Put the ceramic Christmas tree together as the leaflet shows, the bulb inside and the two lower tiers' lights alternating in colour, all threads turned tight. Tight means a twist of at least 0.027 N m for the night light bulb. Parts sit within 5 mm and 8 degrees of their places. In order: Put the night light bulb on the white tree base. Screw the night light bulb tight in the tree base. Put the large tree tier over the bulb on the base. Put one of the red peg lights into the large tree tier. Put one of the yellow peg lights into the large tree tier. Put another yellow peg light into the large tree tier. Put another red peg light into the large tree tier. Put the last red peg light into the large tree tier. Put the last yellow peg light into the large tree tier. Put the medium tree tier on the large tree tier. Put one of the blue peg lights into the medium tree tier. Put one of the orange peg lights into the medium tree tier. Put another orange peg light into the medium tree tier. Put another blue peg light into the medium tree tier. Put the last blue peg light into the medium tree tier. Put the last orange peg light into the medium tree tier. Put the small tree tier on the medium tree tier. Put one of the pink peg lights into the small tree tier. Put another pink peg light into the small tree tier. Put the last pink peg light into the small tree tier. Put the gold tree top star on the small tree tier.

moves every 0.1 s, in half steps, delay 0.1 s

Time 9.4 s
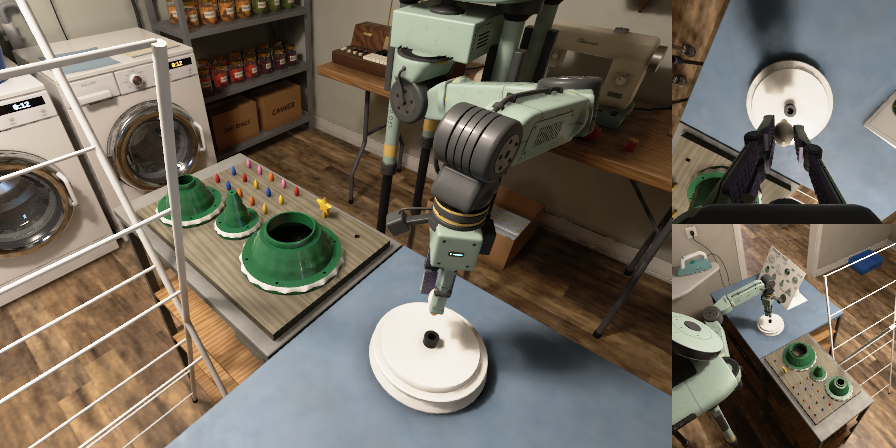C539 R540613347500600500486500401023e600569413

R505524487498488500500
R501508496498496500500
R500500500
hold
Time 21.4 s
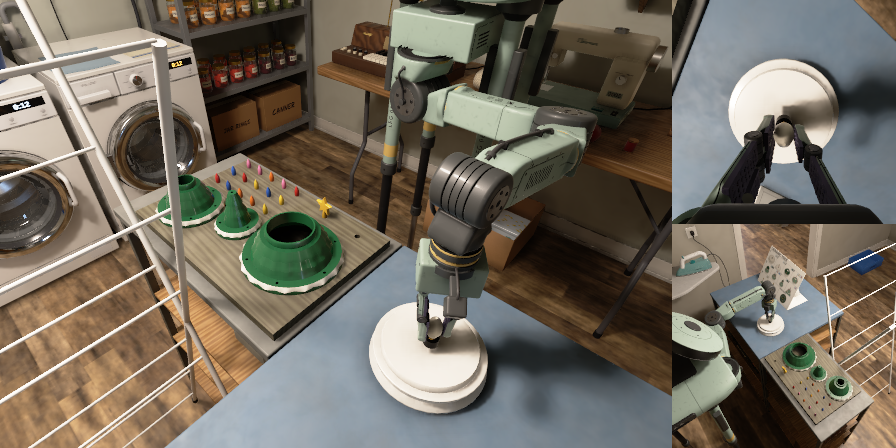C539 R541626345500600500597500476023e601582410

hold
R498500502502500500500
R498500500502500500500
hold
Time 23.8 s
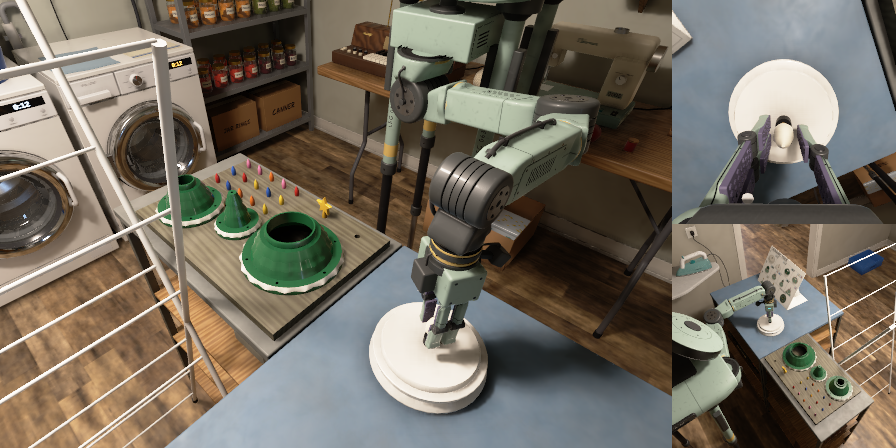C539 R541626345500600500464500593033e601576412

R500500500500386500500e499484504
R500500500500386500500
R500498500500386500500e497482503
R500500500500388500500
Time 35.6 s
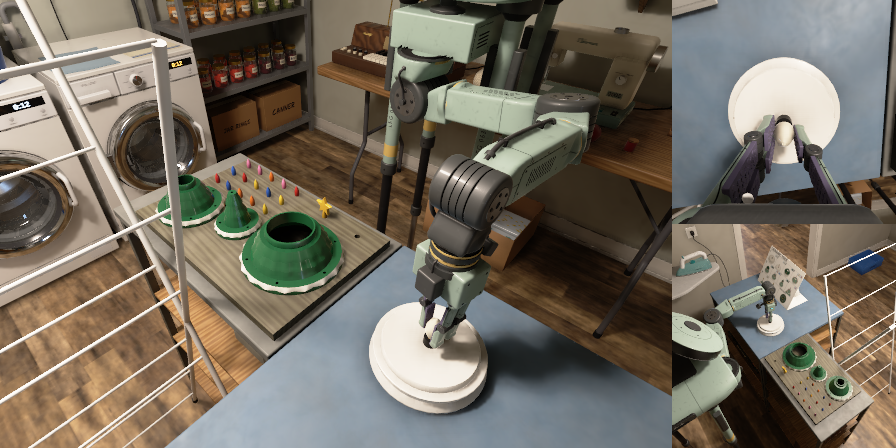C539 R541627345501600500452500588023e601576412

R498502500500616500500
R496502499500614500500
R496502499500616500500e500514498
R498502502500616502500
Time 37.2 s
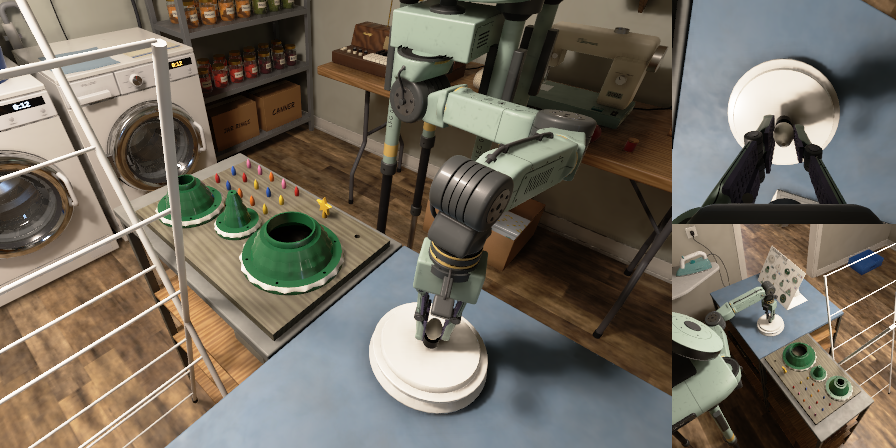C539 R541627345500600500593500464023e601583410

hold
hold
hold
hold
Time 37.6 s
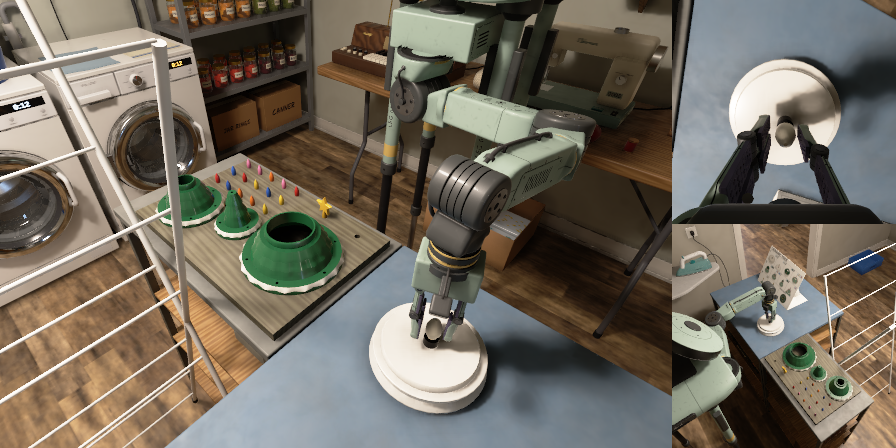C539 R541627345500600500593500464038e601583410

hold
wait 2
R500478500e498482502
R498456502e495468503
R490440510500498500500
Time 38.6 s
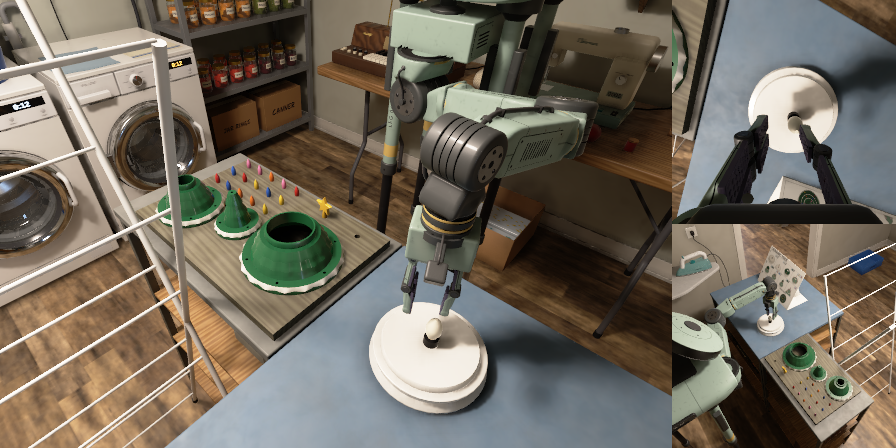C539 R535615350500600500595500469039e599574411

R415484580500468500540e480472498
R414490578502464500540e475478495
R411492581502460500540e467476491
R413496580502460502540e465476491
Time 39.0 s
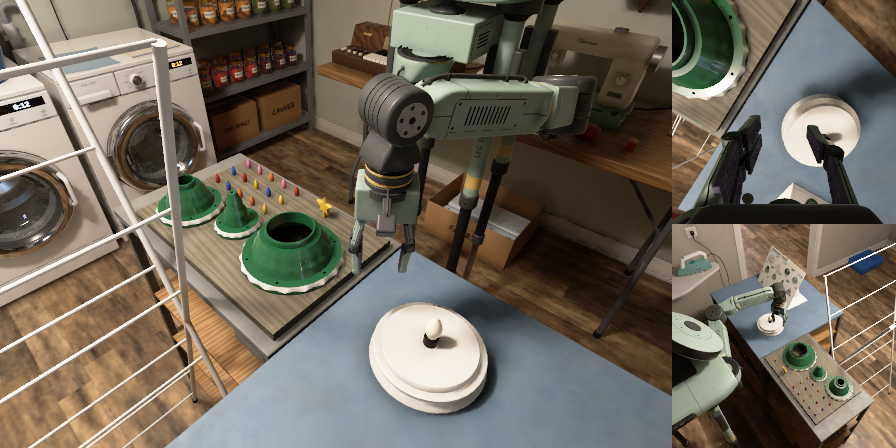C539 R518611366500600500600499491062e595567411

R413500580502462502540e459476489
R415504580502464500540e453474490
R413508582502464500500e445476488
R413514580500468500500e441500479
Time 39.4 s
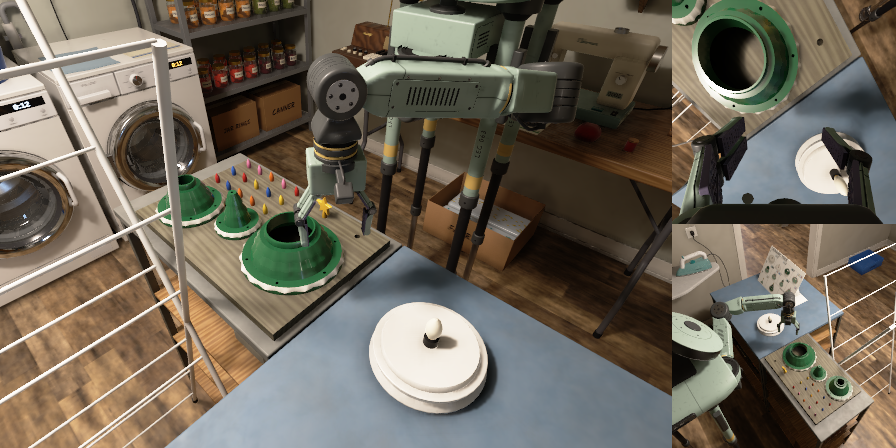C539 R501611383500600500598500518097e586561409

R418520577500474500500e438518472
R434530560502482502500
R454534543502490502500
R477526522
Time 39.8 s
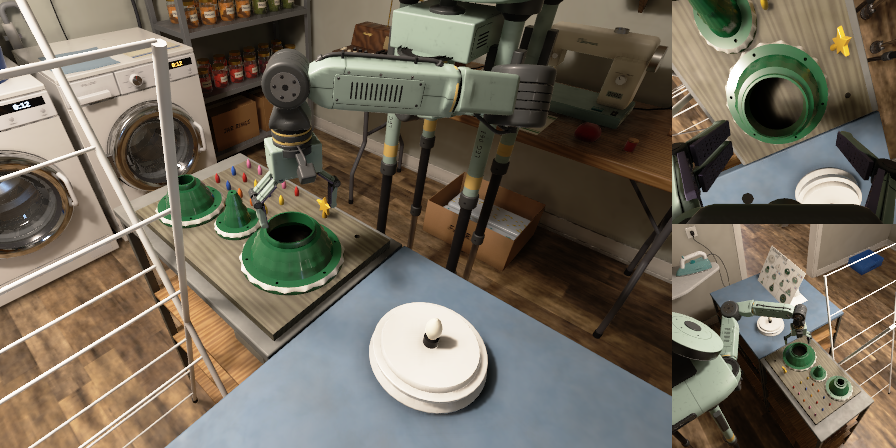C539 R485615399501600500593500536120e574562405

R492510509
hold
hold
hold
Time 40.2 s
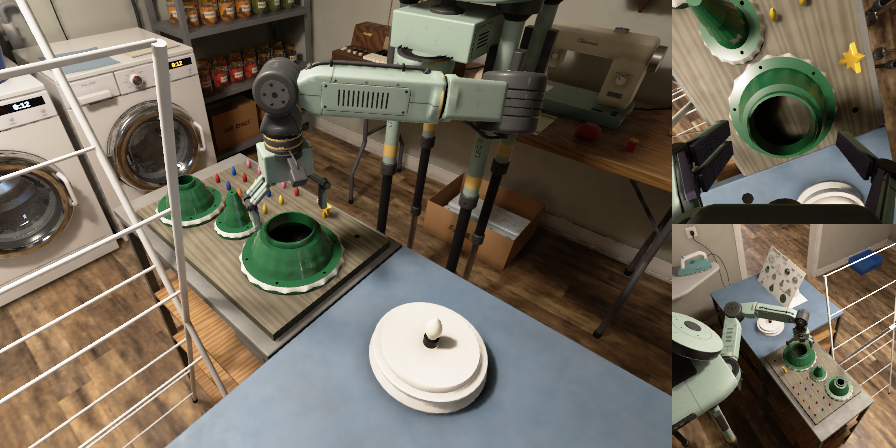C539 R482618402500600500592500538120e572564404

R498518498
R497532495500498500500
R497538495
R498532498498500500472
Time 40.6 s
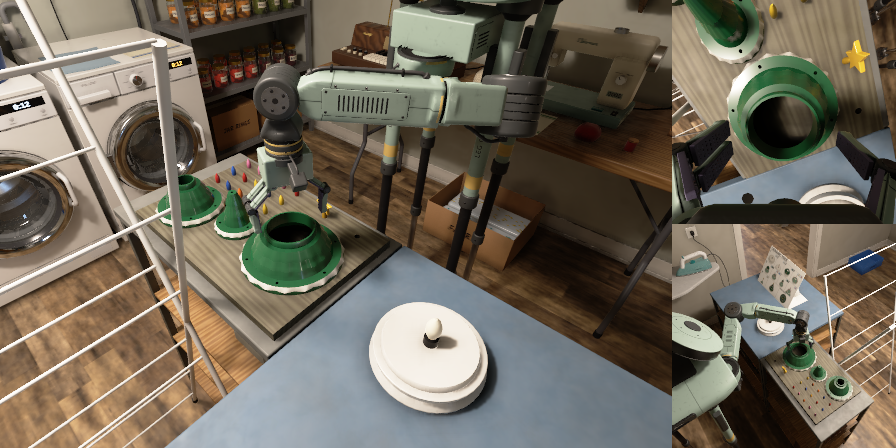C539 R481621401500600500592500538120e572565403

R500520500
R500508500500500500500e500494502
Re502494502
hold
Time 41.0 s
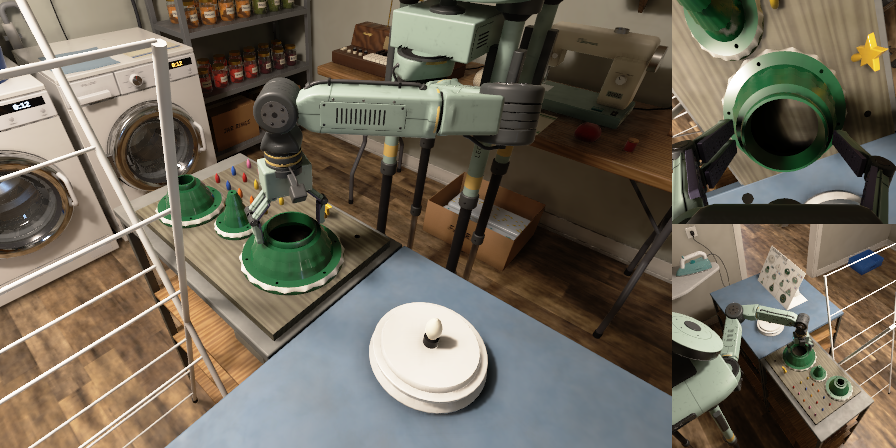C539 R481625401500600500592500538110e571567403

hold
hold
hold
hold
R503474497
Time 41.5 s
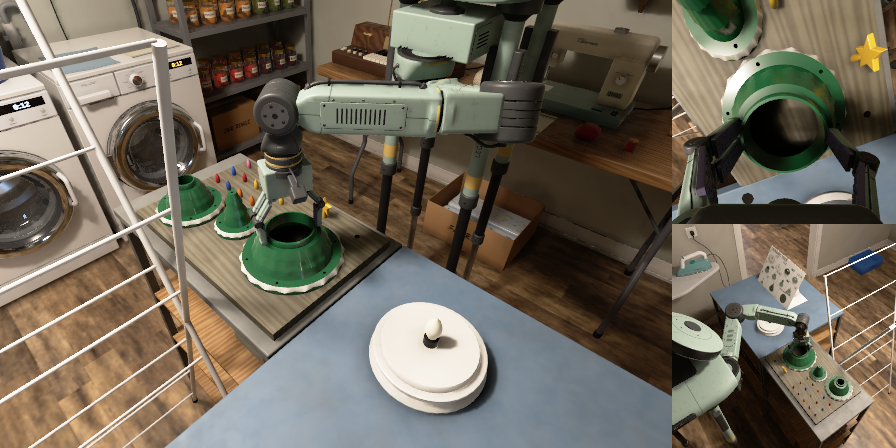C539 R481626401500600500592500539100e572567403

R510446492
R525424477
R543412460e533468519
R559422445e544474522
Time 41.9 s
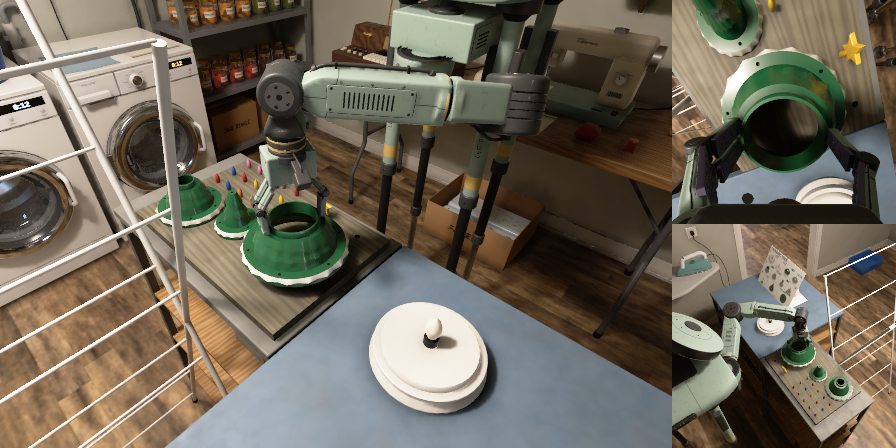C539 R485615398500600500592500538100e573564404

R568438439e547484520
R573456436e547494518
R574462432e543496517
R576470430e539500517
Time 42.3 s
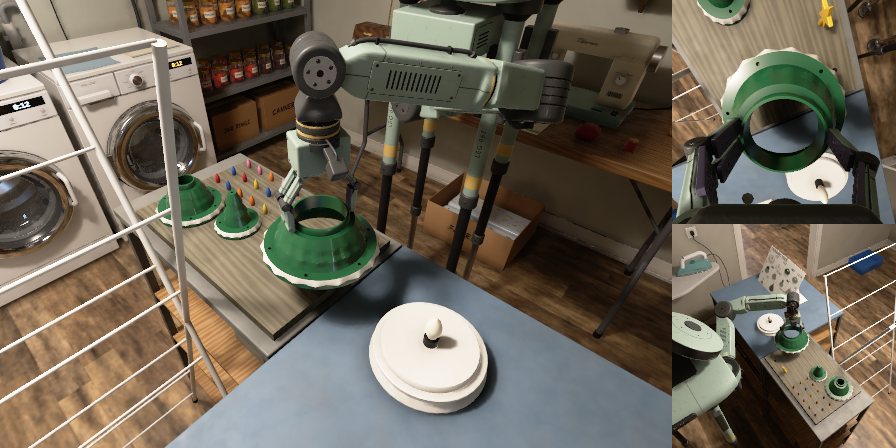C539 R499604385500600500592500538100e583561408

R579474427e537502516
R581480427e534506513
R579486427e530504513
R579494429e525508509
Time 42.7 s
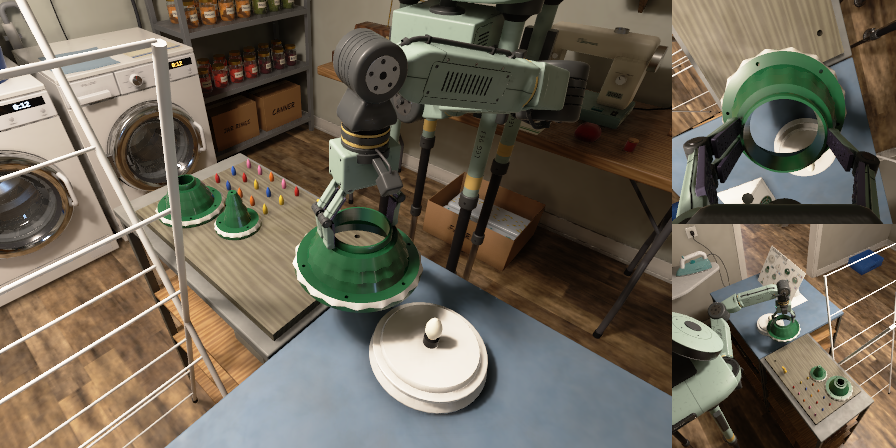C539 R515600370500600501592500538100e591562411

R579500429e523512507
R576508430e521516507
R576520432e516518501
R568538439e515526499
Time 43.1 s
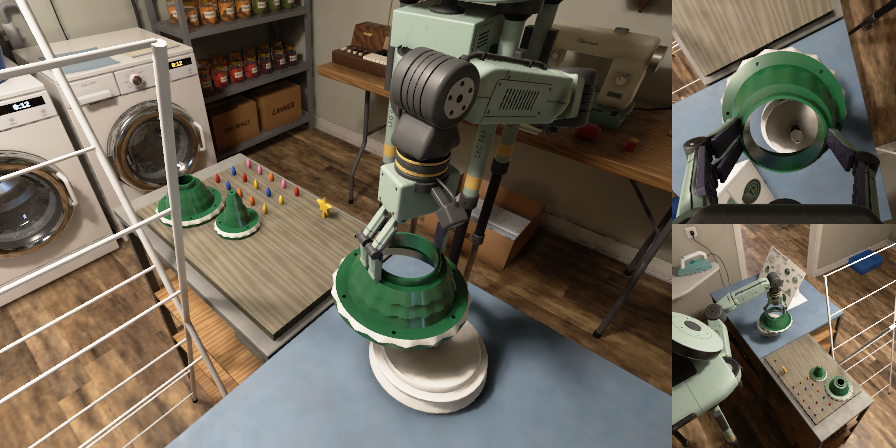C539 R531602354500600500592500538100e595565412

R556552447e515530499
R536558467e513530499
R518552483e512526501
R503528497e506516499
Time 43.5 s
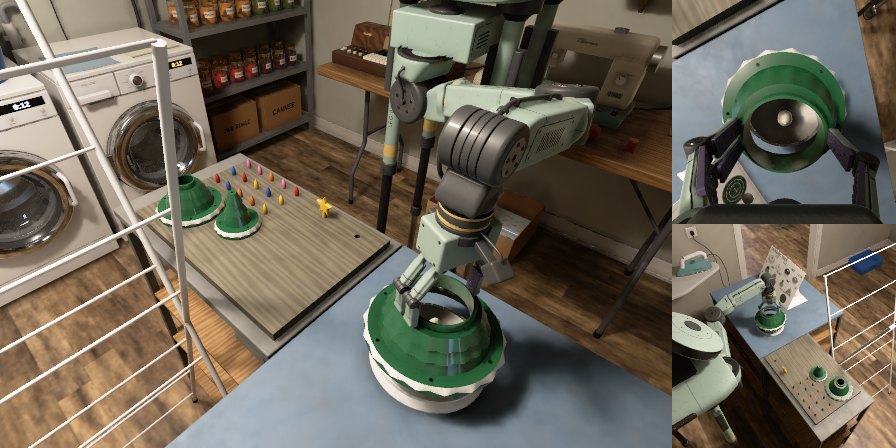C539 R541614345500600500592500539100e598571411

R500506500e502504500
Re498498500
R500494502
hold
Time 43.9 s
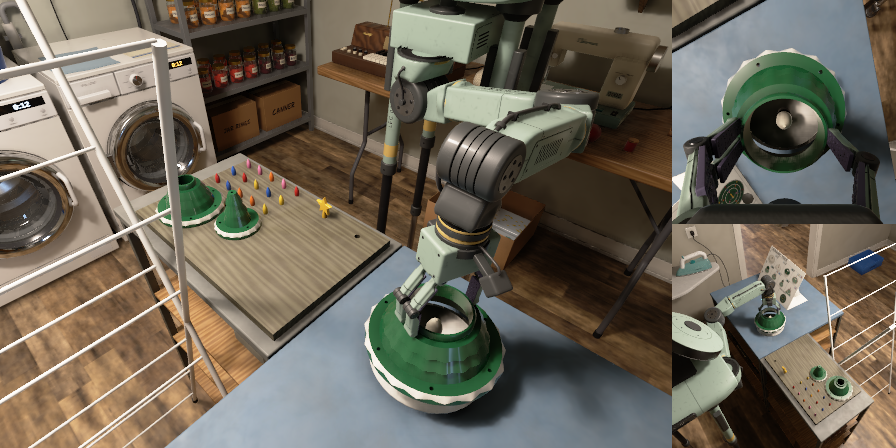C539 R541617345500600500592500539100e599573411

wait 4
R500492502
hold
hold
hold
R500508502
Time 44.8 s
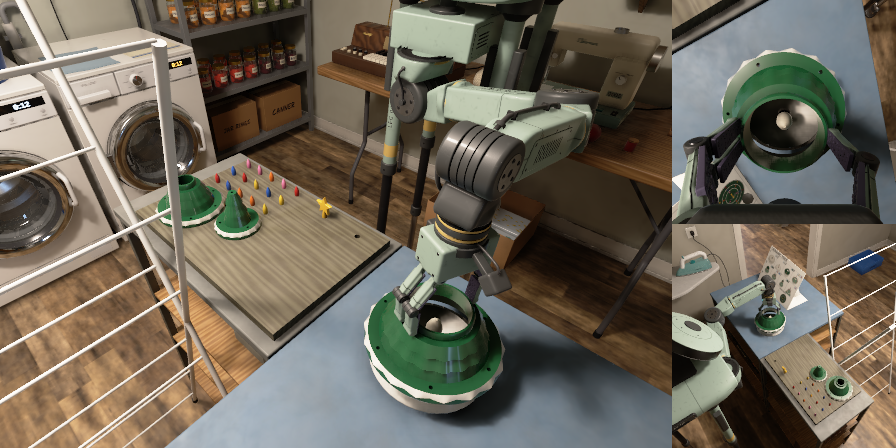C539 R541616345500600500592500539100e599573411

R499520504
R501526504
R502518502
R500508502
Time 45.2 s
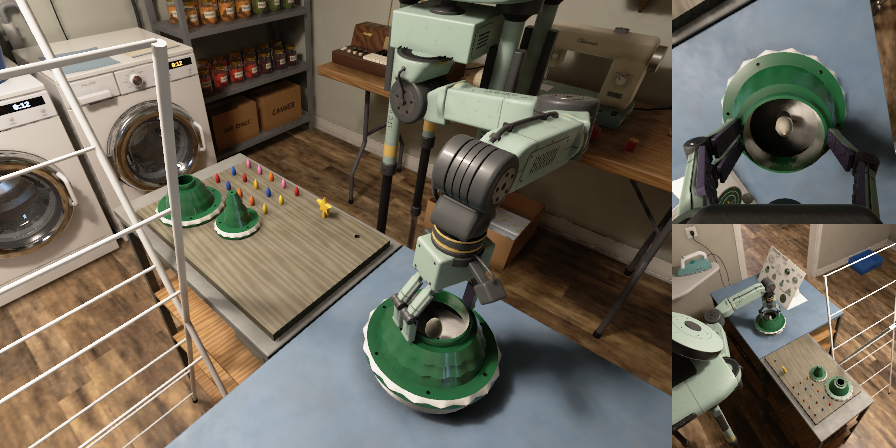C539 R541621345500600500592500539100e600576411

hold
hold
R500502500500500500515
hold
hold
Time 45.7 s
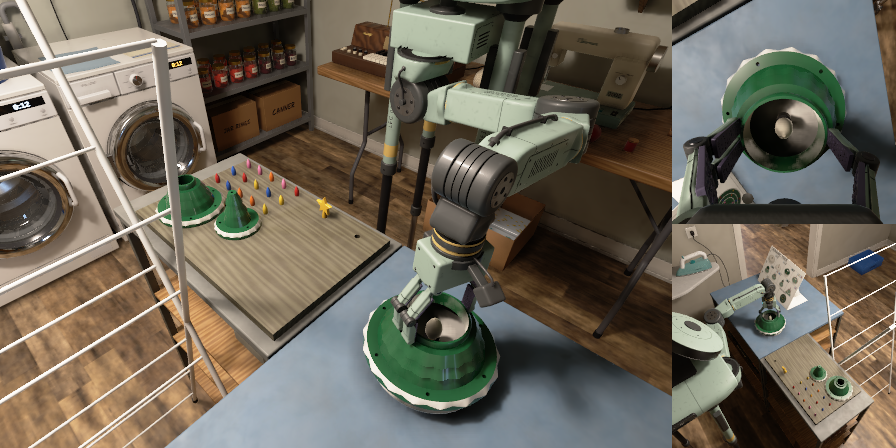C539 R541622345500600500592500539101e600577411

hold
hold
hold
hold
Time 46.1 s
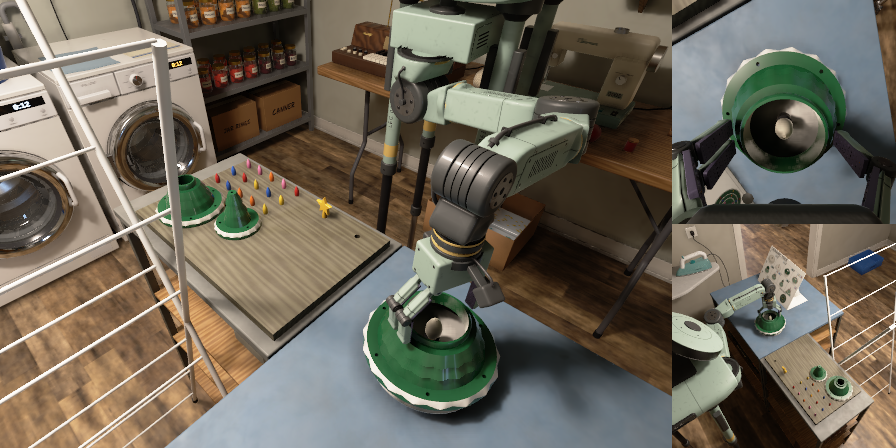C539 R541622345500600500592500539115e600577411

hold
R499478504e499482504
R494456511e497470505
R480448537500504500500e504470511
R464456562500508500460e508476512
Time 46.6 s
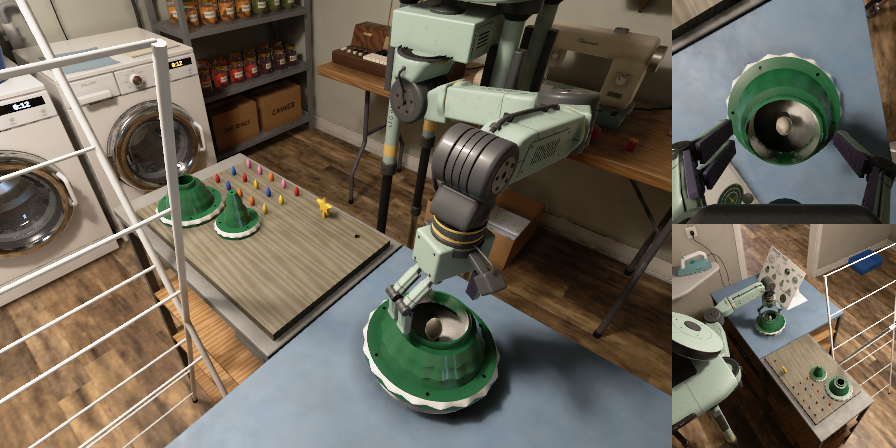C539 R540617347500600500592500539115e600574412

R453468584500512500460e515482516
R447478593500516500460e514486513
R444490598502518500460e510490510
R445496597502518500460e503494505
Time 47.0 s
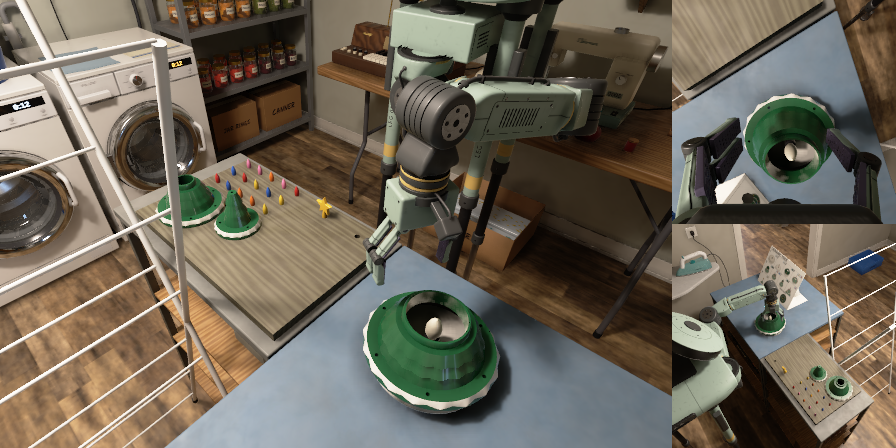C539 R531611364500600499596500529098e603569415

R444500598502520500460e498498500
R444500600502522500460e493496496
R444504598502524500460e487494493
R445506597502524500460e482494490
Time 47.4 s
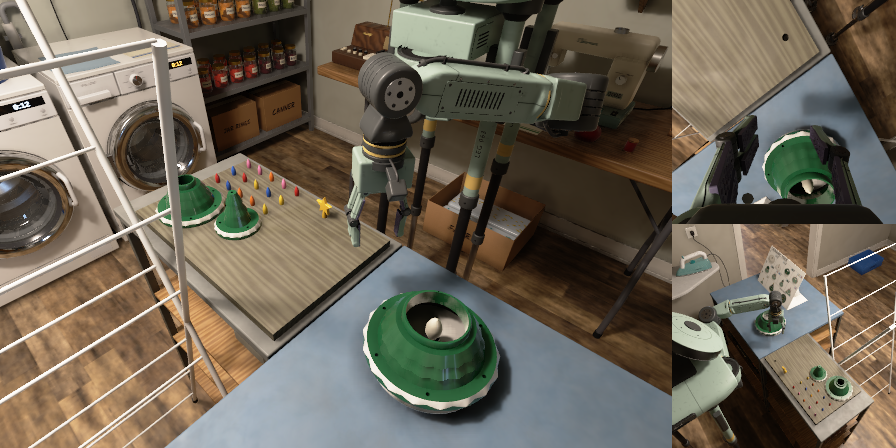C539 R520611384500600499599500515061e603568415

R444508598502524500467e476494487
R444510598502524500500e469494483
R445512595502524500500e461496479
R445514597502524500500e454496476
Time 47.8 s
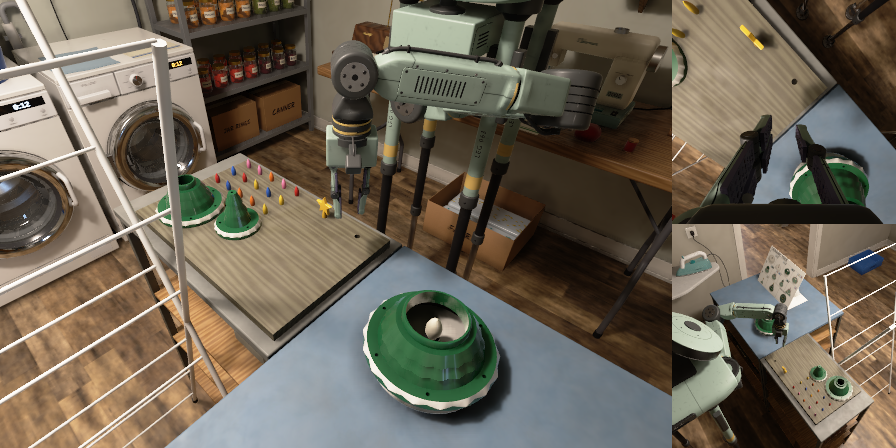C539 R509612405500600499600500498025e598566413

R445516595502524500500e450494475
R447516595502524500500e442492475
R445520597502522500500e434490476
R445522597502520500500e423488477
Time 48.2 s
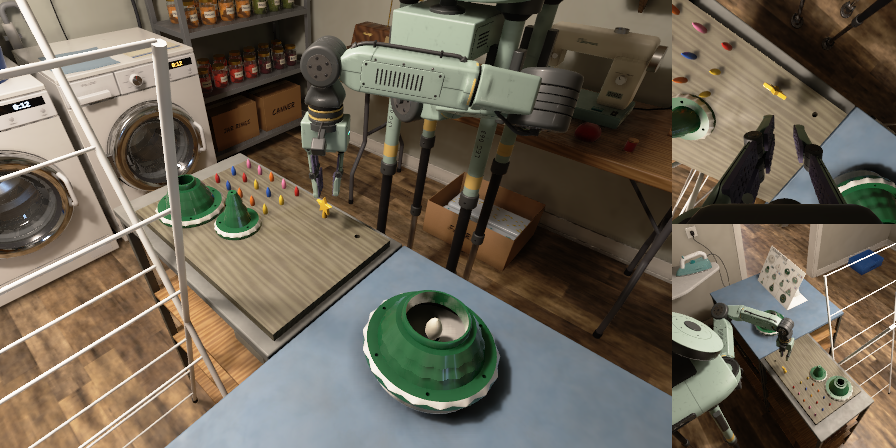C539 R498616425501600499598499481024e587565408

R445526595502520500500e417488478
R447530595502518502500e410490483
R448538591502516502500e401516477
R451544586502512500500e395536475
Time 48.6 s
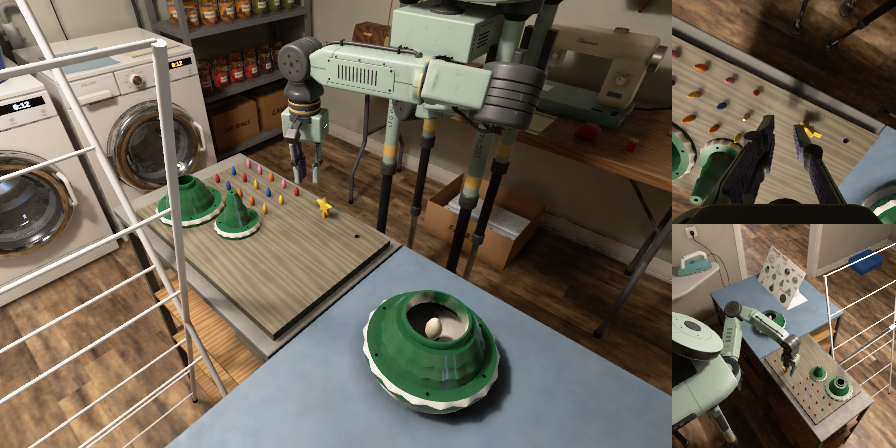C539 R487621444500600499595499468024e570562404

R461550565502508500500
R477546540
R490530520
R496512507
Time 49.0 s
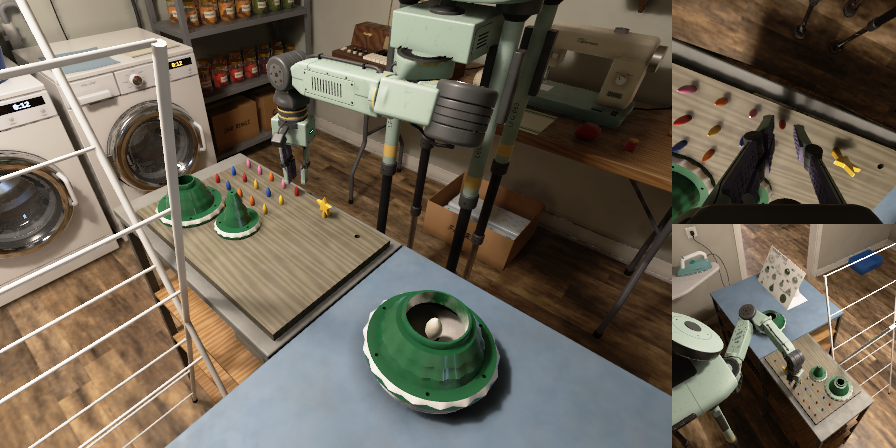C539 R480631456501600500593499464024e552567401

hold
hold
R500500500
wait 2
R498514500
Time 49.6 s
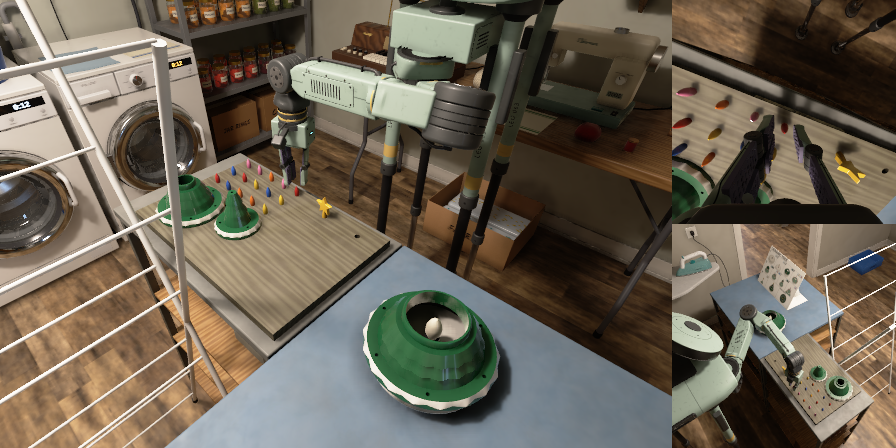C539 R480632457500600500593500464024e551568401

R498526498
R500530500500502500500
R500524500
R500516500
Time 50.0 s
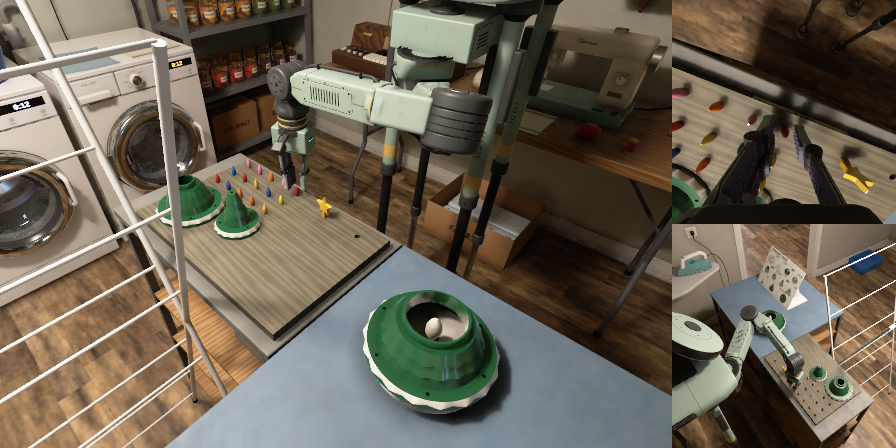C539 R480636457500600500593500463024e551570400

R500508498500500500482
hold
R500502500
hold
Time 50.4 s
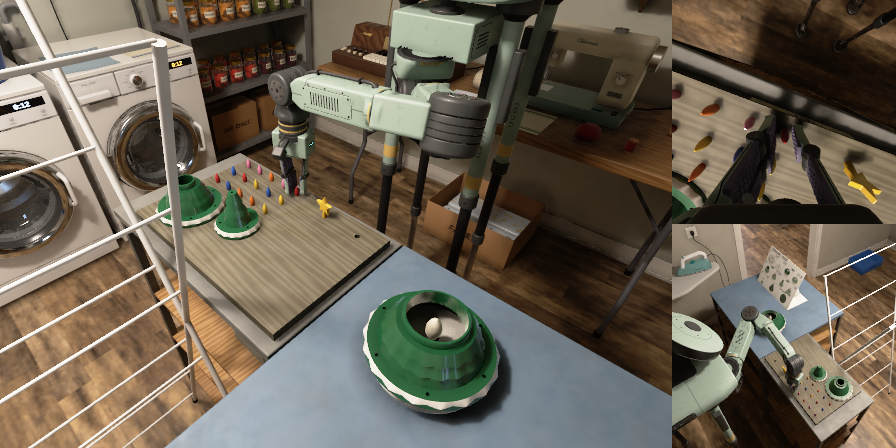C539 R480638456500600500593500463017e550571400

hold
R500478500e505484503
R501456494500498500500e513476505
R509444469500494500500e538476506
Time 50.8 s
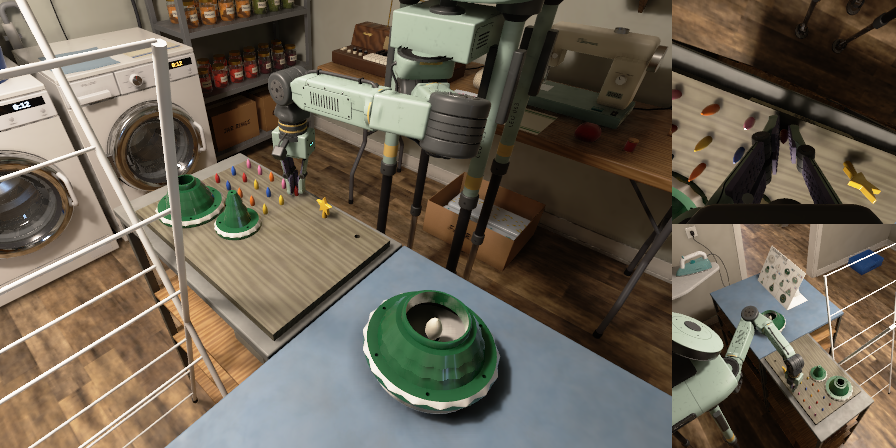C539 R480637457500600500593500463011e551570400

R517446440500490500500
R526452416500486500500
R532462407500484500500
R536468397500480498500e583502512
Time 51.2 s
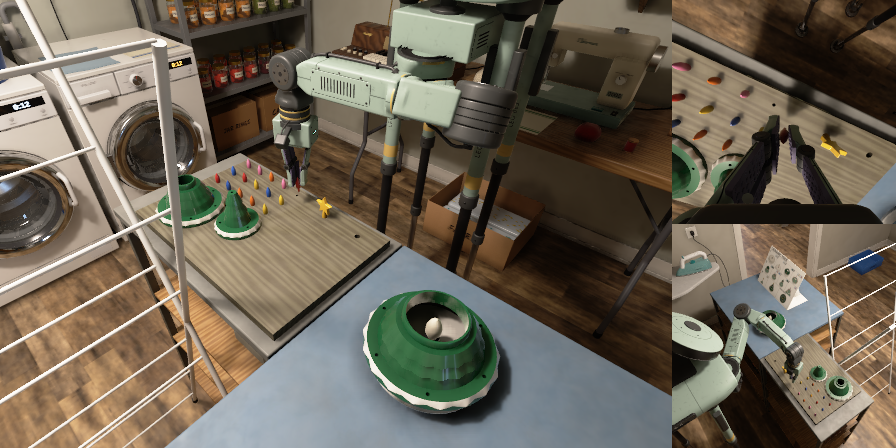C539 R483626446499600500595501469011e562568401

R539474396498476498500e576496516
R541478396498474500500e570502517
R542482401498474500500e564508516
R544484399498474500500e557504518
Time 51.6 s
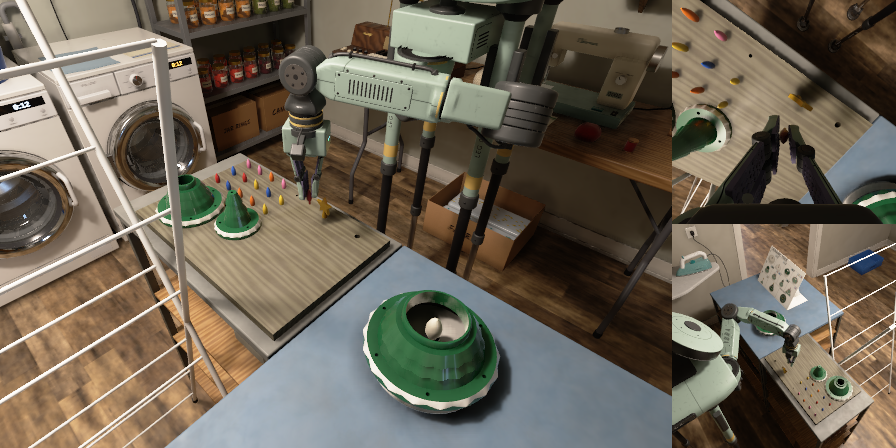C539 R491620425500600500599500485011e578569404

R546486399498474500500e549502519
R548488398498472500500e545502518
R550492402500472500500e537504516
R552494403498474498500e534502515
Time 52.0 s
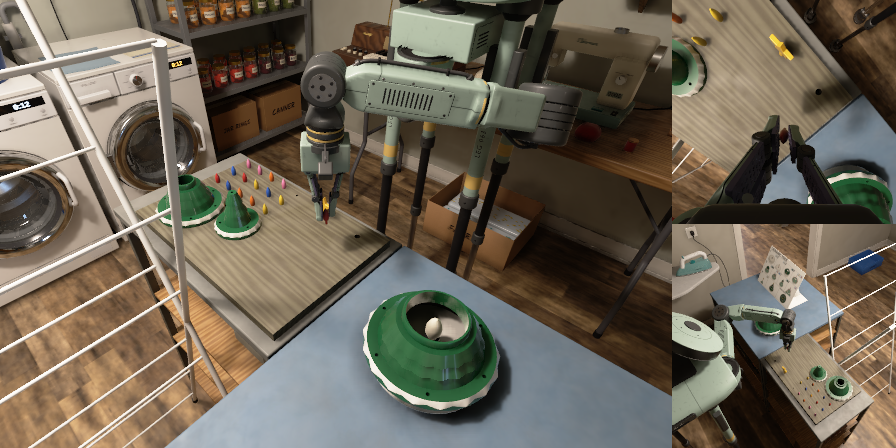C539 R500617404499600500600501504011e589570407

R554496401498474498500e528504512
R553500403498476500500e523508509
R555504403498478500500e521508509
R557510404498480500500e519510508
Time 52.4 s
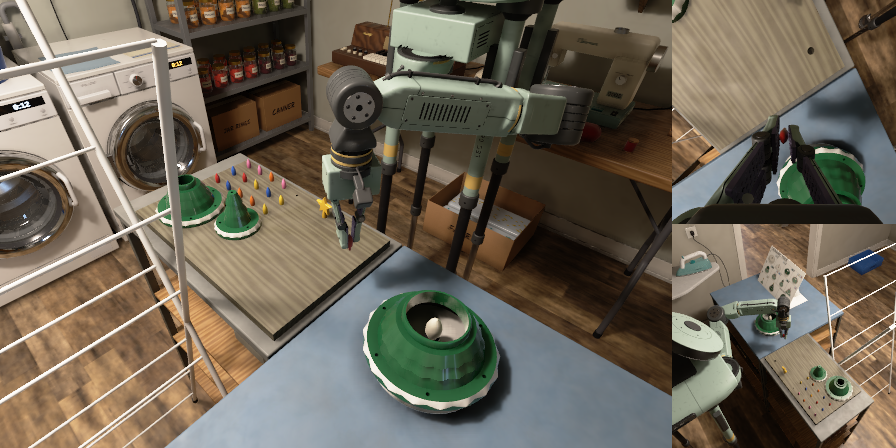C539 R510616383500600501598500522011e595571410

R558518410498484500500e513512505
R546530430498490500500e512516503
R533536452498494500500
R515524477
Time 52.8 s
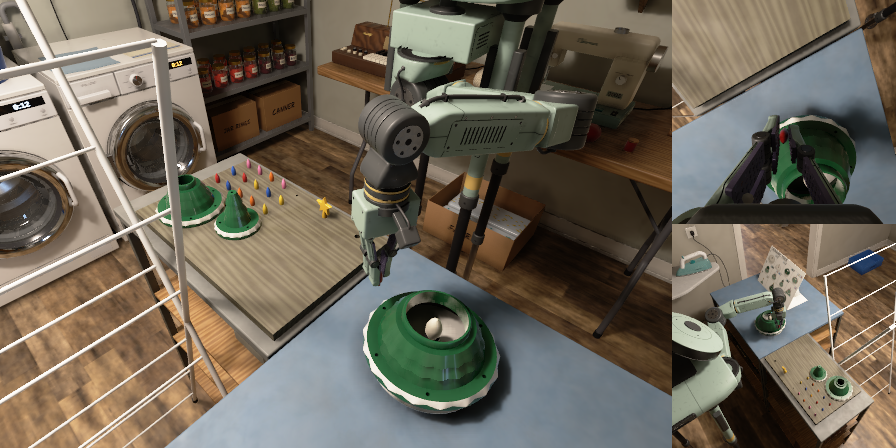C539 R522619366500600501594500533011e598574411

R506510493
hold
hold
hold
